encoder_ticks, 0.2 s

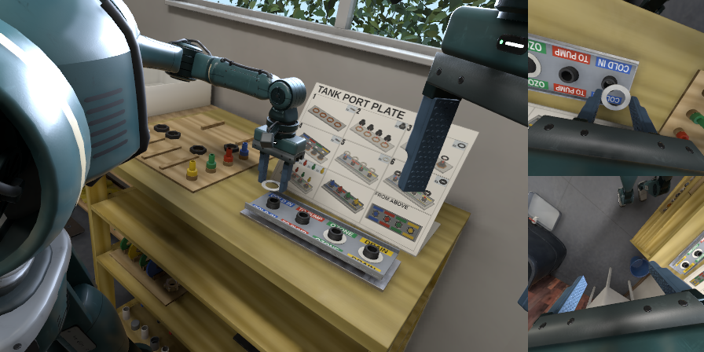R joints -17 132 36 106 -49 89 -144, 383 -290 1226, 0 0 -100, 0 100 0, 110. L joints 64 57 -72 110 76 -91 93, 424 260 943, 0 0 -100, -67 74 0, 49. Torso joints 450. Base. Camera 198 -449 1341, 24 85 -46, 97 -20 13
1849,3547,2453,3258,1491,3062,405,110,2781,2699,1226,3302,2910,1014,3106,49,450,0,0,2048

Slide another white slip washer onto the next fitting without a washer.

1849,3546,2453,3258,1491,3062,405,110,2803,2577,1221,3210,2889,991,3129,45,450,0,0,2048
